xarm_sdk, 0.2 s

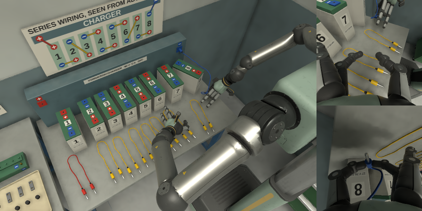R 511 -40 799, 34 38 -86, -63 77 9, 10, tips 0 -15 128, 23 88 141, 0 12 131, -23 85 142. L 406 247 877, 42 -74 -52, -89 -46 -7, 30, tips 0 25 145, 23 -101 130, 0 -23 146, -23 -103 129. Base. Camera -62 697 1918, 48 -31 -82, -52 -86 2
right.set_servo_cartesian([511.2, -39.9, 799.3, 174.0, 29.8, -143.5])
right.set_gripper_position(67)
right.move_thumb(0.0, -15.4, 128.5)
right.move_index(23.0, 88.1, 140.6)
right.move_middle(0.0, 12.2, 131.4)
right.move_ring(-23.0, 84.7, 142.3)
left.set_servo_cartesian([405.9, 246.7, 877.0, -172.5, -58.1, -69.2])
left.set_gripper_position(203)
left.move_thumb(0.0, 24.8, 144.9)
left.move_index(23.0, -101.3, 130.4)
left.move_middle(0.0, -23.0, 146.4)
left.move_ring(-23.0, -102.9, 128.6)
base.move(0.0, 0.0, 0.0)

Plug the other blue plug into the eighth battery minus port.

right.set_servo_cartesian([511.4, -40.1, 798.5, 174.0, 29.8, -143.5])
right.set_gripper_position(0)
right.move_thumb(0.0, -10.6, 126.3)
right.move_index(23.0, 88.4, 140.8)
right.move_middle(0.0, 2.7, 126.3)
right.move_ring(-23.0, 79.8, 144.3)
left.set_servo_cartesian([406.2, 246.8, 876.8, -172.5, -58.1, -69.1])
left.set_gripper_position(206)
left.move_thumb(0.0, 24.8, 145.0)
left.move_index(23.0, -103.2, 129.1)
left.move_middle(0.0, -23.7, 146.4)
left.move_ring(-23.0, -103.4, 129.2)
